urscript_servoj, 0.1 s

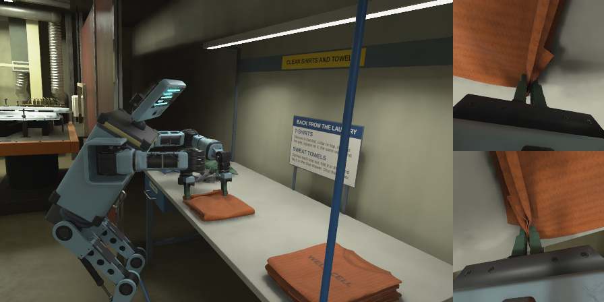R joints 122 -3 -102 101 -92 85 82, 372 70 818, 6 -12 -99, 37 -92 13, 7. L joints 122 33 -103 88 -86 70 76, 576 154 820, 6 -14 -99, -36 92 -15, 9. Torso joints 356. Base. Camera 405 -1514 1404, 10 98 -20, 99 -9 6
servoj([2.1317, -0.0569, -1.7806, 1.7545, -1.6097, 1.4871, 1.4312]) # right
rq_move(239) # right
servoj([2.1312, 0.5821, -1.7948, 1.5415, -1.5084, 1.2140, 1.3188]) # left
rq_move(234) # left
set_torso([0.356])
set_base([0.000, 0.000, 0.0000])

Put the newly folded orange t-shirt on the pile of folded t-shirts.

servoj([2.1467, -0.0312, -1.7600, 1.7782, -1.5936, 1.4932, 1.4260]) # right
rq_move(244) # right
servoj([2.1491, 0.5562, -1.7915, 1.5237, -1.4944, 1.2510, 1.3345]) # left
rq_move(244) # left
set_base([0.000, 0.000, -0.0001])
